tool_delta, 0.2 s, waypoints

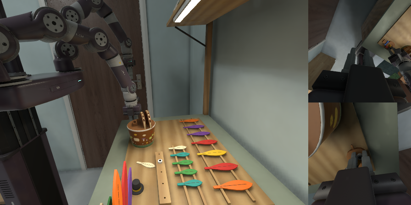R -136 369 774, 4 100 2, -99 4 14, 16. L -176 122 1027, 1 100 0, 43 0 -90, 24. Base. Camera 413, -2 30 96, 100 6 0

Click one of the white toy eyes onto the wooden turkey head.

R500500505499501500484 L499500500500500500500 B500500500
